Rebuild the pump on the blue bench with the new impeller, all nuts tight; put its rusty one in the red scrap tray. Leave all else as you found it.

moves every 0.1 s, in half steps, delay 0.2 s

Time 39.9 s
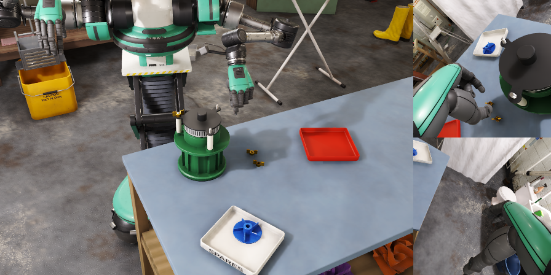C539 R391638537500600501512501401096t515488623i521606624m504606625r487607622l472604602e326637598 L519685528500600499481501598015t514474625i515432625m506457574r490460566l479461559e570665608

L387476483500498500500e430502398
L385500483500496500500e427504412
L389514483e426502424
L405520487500498500500e440492441
L429516488e459486461
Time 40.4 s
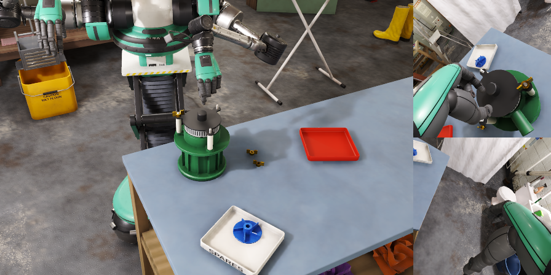C539 R391638537500600501512501401096t515488623i521606624m504606625r487607622l472604602e326636598 L492678524500600501478499598015t514474625i515432625m506457574r490460566l479461559e552667584

L458510493e478490478
L482504499
hold
hold
hold
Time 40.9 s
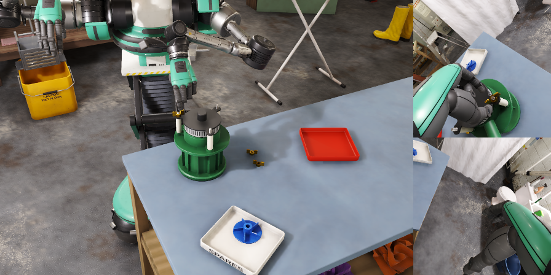C539 R391638537500600501512501401096t515488623i521606624m504606625r487607622l472604602e326637598 L479681522500600500478500597015t514474625i515432625m506457574r490460566l479461559e546665578

L498512504t501503500i500498500
L497524508498498502500t501508500i500492500
L499534508
L504534506500500500500t500505500
L513524515
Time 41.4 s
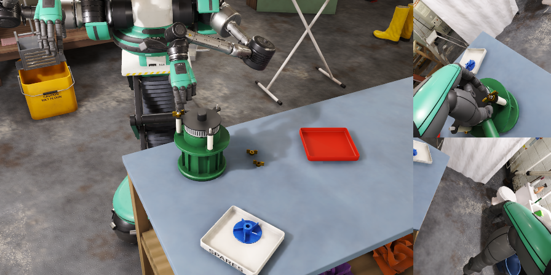C539 R391638537500600501512501401096t515488623i521606624m504606625r487607622l472604602e326636598 L479684523499600500477500597022t515479625i515427625m506457574r490460566l479461559e547667579

L520510526
L513500537
L499498540
L479498535
L464500523i500504500e483488481
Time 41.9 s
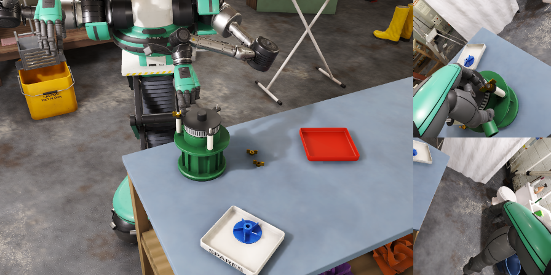C539 R391638537500600501512501401096t515488623i521606624m504606625r487607622l472604602e326636598 L481688529499600500477500597028t515482625i515421626m506457574r490460566l479461559e551669583

L458500505i501506500e478474472
L459498485e472476470
L470498468i502506500
L487500457
L511500459i501499500
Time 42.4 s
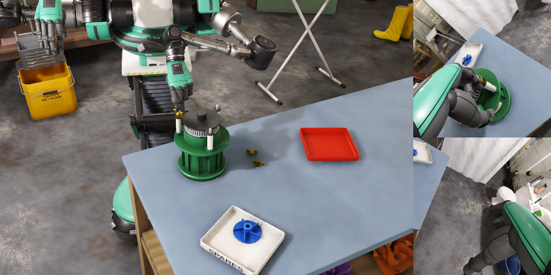C539 R391638538500600501512501401096t515488623i521606624m504606625r487607622l472604602e326637598 L474688531500600500477500597026t515482625i515427625m506457574r490460566l479461559e545665578

L529502468i500496500
L541502485i500494500
L546500504i499493501
L538500525i499494500
L523500538i498497500
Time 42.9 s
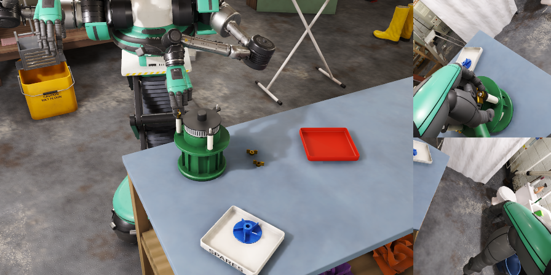C539 R390638537500600501512501401096t515488623i521606624m504606625r487607622l472604602e326637598 L477688524500600500478500598025t515482625i517427625m506457574r490460566l479461559e549665580

L501500542
L479498538i499503500
L464498523i500505500
L456500505i500507500
L461500483i501508500e470494474
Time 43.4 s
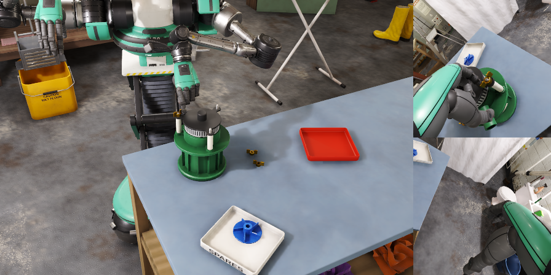C539 R391638537500600501512501401096t515488623i521606624m504606625r487607622l472604602e326637598 L479688532500600500477500597030t515482625i514418625m506457574r490460566l479461559e550666581

L466500467
L489500457i502503500
L507502456i501499500
L531502466i501497500
L543502483i500495500
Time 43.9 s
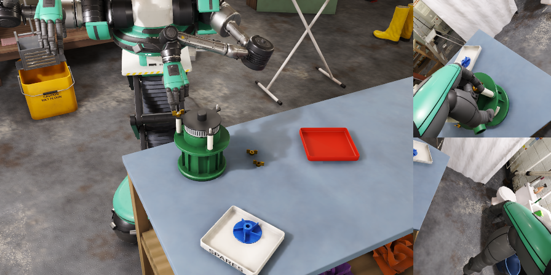C539 R391638538500600501512501401096t515488623i521606624m504606625r487607622l472604602e326636598 L473688527500600500477500597024t515482625i515429625m506457574r490460566l479461559e545665577

L546500506i500494501
L538500525i499495500
L521500538
L501500542i498500500
L479498535i499503500
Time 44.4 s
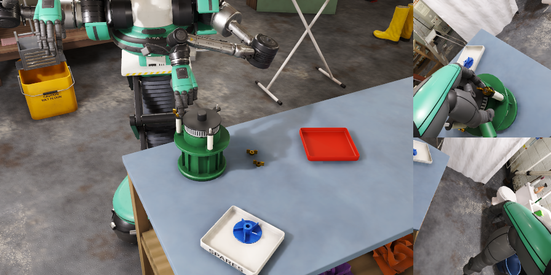C539 R391638537500600501512501401096t515488623i521606624m504606625r487607622l472604602e326636598 L481688526500600500478500597028t515482625i516421626m506457574r490460566l479461559e552665583

L464498523i499505500
L458498503i500507500
L459500485i501508500e466494471
L468500467i502506500
L485500457
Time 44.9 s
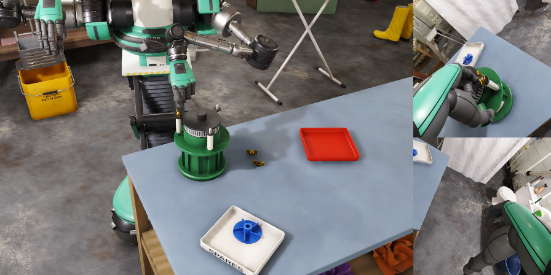C539 R391638537500600501512501401096t515488623i521606624m504606625r487607622l472604602e326636598 L476688532500600500477500597028t515482625i513423625m506457574r490460566l479461559e547666579

L509502457
L531502466i501497500
L543502485i500495500
L546502504i500493500
L538502523i499495500
